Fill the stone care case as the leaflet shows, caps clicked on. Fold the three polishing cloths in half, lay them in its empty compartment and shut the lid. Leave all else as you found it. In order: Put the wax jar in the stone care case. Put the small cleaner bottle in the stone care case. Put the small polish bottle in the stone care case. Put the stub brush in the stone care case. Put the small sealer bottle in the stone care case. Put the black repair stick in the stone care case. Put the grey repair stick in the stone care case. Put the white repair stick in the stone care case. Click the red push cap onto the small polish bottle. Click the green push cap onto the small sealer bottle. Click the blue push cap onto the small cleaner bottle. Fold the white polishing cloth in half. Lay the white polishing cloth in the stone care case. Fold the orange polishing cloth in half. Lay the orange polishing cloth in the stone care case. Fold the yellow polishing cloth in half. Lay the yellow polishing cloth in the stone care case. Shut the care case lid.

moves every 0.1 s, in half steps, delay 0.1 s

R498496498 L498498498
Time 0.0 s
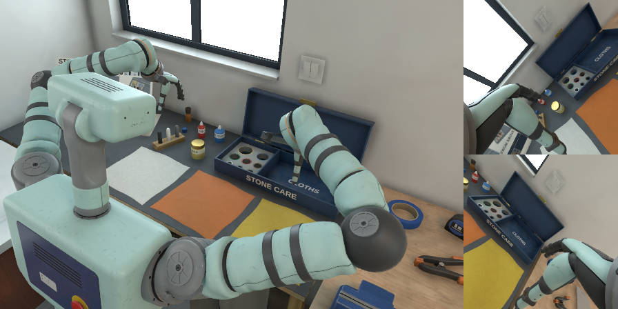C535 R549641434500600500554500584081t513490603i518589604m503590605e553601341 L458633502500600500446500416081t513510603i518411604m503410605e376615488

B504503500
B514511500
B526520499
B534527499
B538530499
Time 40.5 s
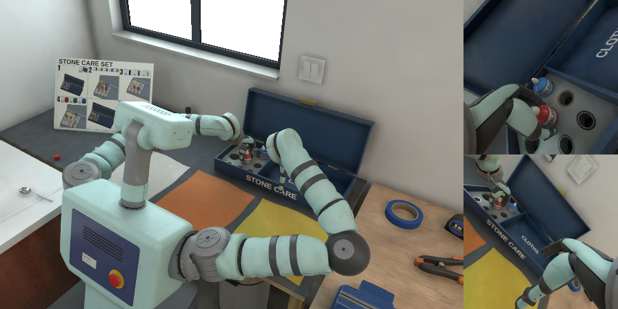C535 R547671461500600500554500584081t513490603i518589604m503590605e563650376 L521700530504600501436503423037t513486604i517436606m503436605e430666525

L496442499499502504500
L492428501499500504500
L484434513498494502500
L473448524498488500500
L459466539498482498500
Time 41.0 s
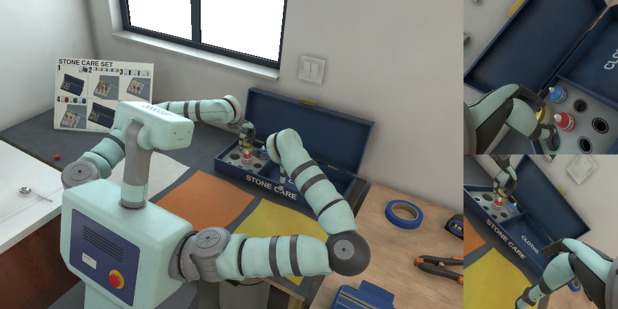C535 R547671461500600500554500584081t513490603i518589604m503590605e563650376 L518685533501600500439500421037t513486604i517436606m503436605e429657523

L447480551497476496500m500499500
L442488556497474494500
L440492558497474494500
L440492558497472494500
L440492558499472494500
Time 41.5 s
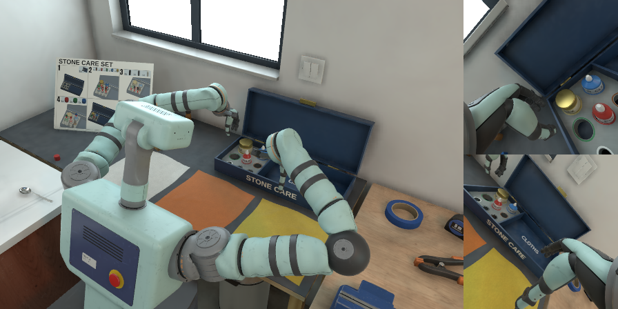C535 R547671461500600500554500584081t513490603i518589604m503590605e563650376 L503682549507600497460500408038t513486604i517436606m503435605e417656528

L440492558499474494500
L440492558497474494500
L442494558497472494500
L444496559499472494500
L449498563499472494500
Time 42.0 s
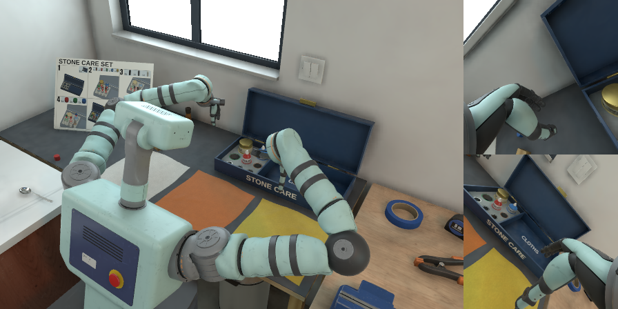C535 R547671461500600500554500584081t513490603i518589604m503590605e563650376 L487681565514599498485500401038t513486604i517436606m503435605e405656530

L451498564501472494500
L454500566503474493500
L454502566503474493500
L454504566501472494500
L456502568501472494500
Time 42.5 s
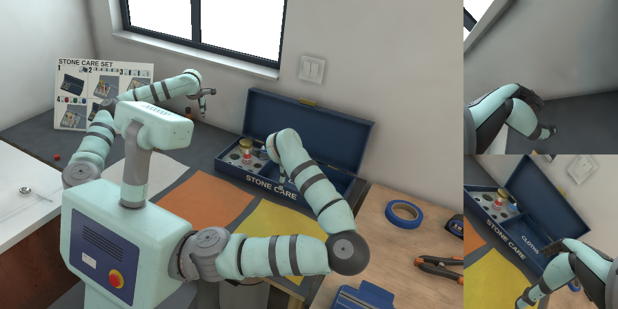C535 R547671461500600500554500584081t513490603i518589604m503590605e563650376 L475682584520598503512500401038t513486604i517436606m503435605e401658531

L456502566503472493500
L456504566503472493500
L456504566503472493500
L458504565503472495500
L459504565503474495500
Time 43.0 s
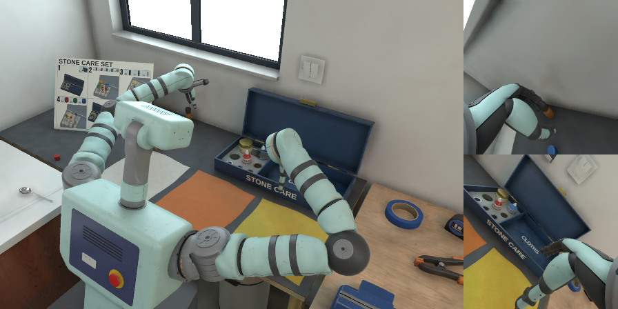C535 R547671461500600500554500584081t513490603i518589604m503590605e563650376 L463684604524597509538500407038t513486604i517436606m503435605e405660531

L463508560503476493500
L472522543503482495500
L486534526
L494532515
L497522505
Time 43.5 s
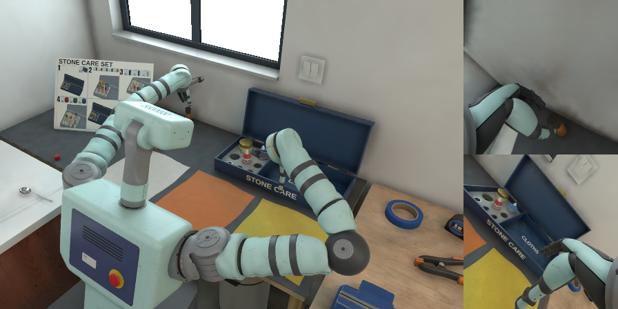C535 R547671461500600500554500584081t513490603i518589604m503590605e563650376 L457691616525596514549499413038t513486604i517436606m503435605e411663530

L498510498
hold
L497498496
hold
hold
L497502496
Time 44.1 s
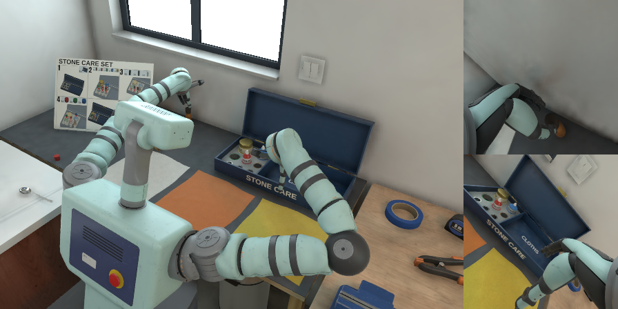C535 R547671461500600500554500584081t513490603i518589604m503590605e563650376 L457692616525596514549500413038t513486604i517436606m503435605e411664531

L498510498
L498518500
L500522500
L498520498502498500500
L498518498
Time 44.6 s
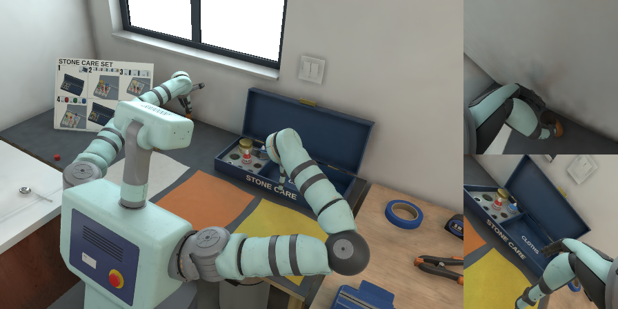C535 R547671461500600500554500584081t513490603i518589604m503590605e563650376 L457698617525596515549500413038t513486604i517436606m503435605e411667531

L498512498
L498506498
L497502496
hold
hold
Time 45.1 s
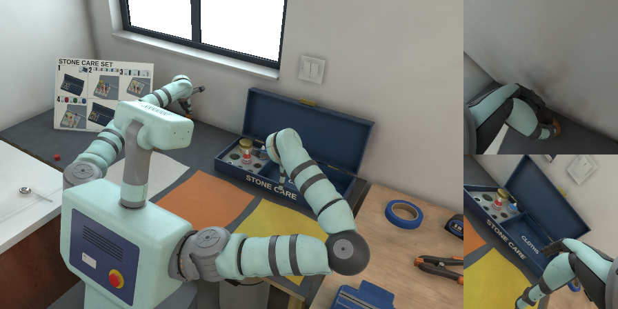C535 R547671461500600500554500584081t513490603i518589604m503590605e563650376 L457700617525596515550501413038t513486604i517436606m503435605e411668531

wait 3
L497496494
hold
L497498494
hold
hold
Lt500497500i500504499m500502500
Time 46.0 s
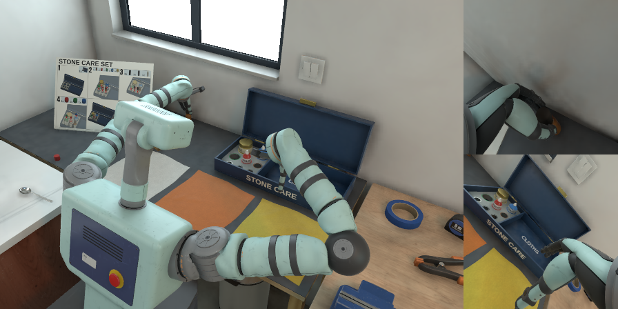C535 R547671461500600500554500584081t513490603i518589604m503590605e563650376 L457700617525596515550501413038t513486604i517436606m503435605e411668531

Lt500495500i500507499m500504500
Li500506500m500504500
Lt500495500i500504500m500504500
Lt500496500i500504500m500504500
Lt500496500i500505500m500504500
Lt500496500i500505500m500504500
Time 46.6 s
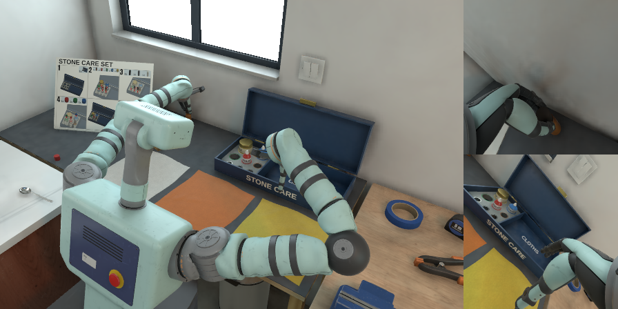C535 R547671461500600500554500584081t513490603i518589604m503590605e563650376 L457700617525596515550501413024t513479605i517444605m503441605e411668531

Lt500495500i500505500m500504500
Lt499500500i501500500m500504500
Lt500501500i500499500m500504501
Lm500504500
Lt500496499i500502499m501500500
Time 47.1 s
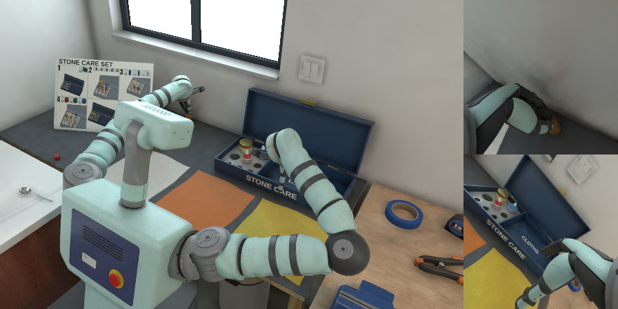C535 R547671461500600500554500584081t513490603i518589604m503590605e563650376 L457700617525596515550501413021t513479605i518446606m503446606e411668531

Lt500490498i500506499m500501499
Lt500487497i500508498
Lt501488497m500503498
Lt501488497i499508497m500504498
hold
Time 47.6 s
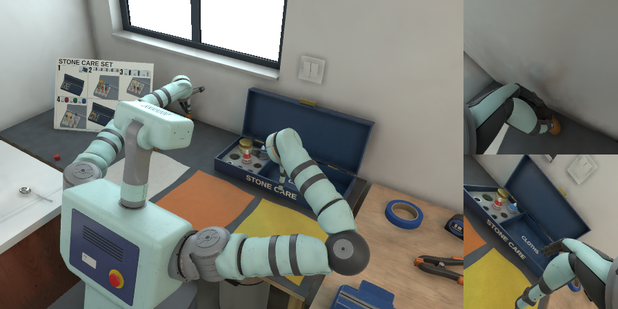C535 R547671461500600500554500584081t513490603i518589604m503590605e563650376 L457700617525596515550501413017t512476604i518447605m503446605e411668531

hold
L495478495500500498500
L495458491
L496440486
L497428482e513462492
